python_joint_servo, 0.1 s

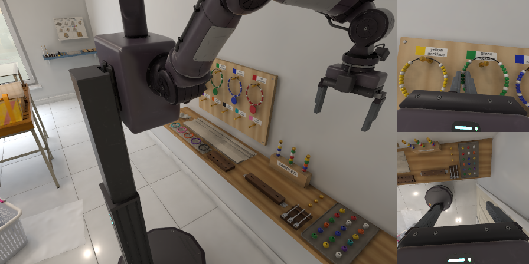R joints 3 139 -11 99 -74 47 100, 371 -505 522, 0 0 -100, 0 -100 0, 110. L joints -1 9 19 87 -15 29 9, 621 376 362, 90 0 43, 0 -100 0, 9. Torso joints 880. Base. Camera -214 -731 793, 48 71 -51, 82 -57 -2
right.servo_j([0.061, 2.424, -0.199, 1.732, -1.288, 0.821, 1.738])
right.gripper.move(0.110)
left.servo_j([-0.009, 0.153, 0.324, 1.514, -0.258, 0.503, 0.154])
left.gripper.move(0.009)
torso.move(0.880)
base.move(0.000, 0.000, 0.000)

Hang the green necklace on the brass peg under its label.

right.servo_j([0.068, 2.424, -0.203, 1.736, -1.289, 0.820, 1.737])
left.servo_j([0.017, 0.159, 0.310, 1.449, -0.255, 0.540, 0.140])
left.gripper.move(0.026)
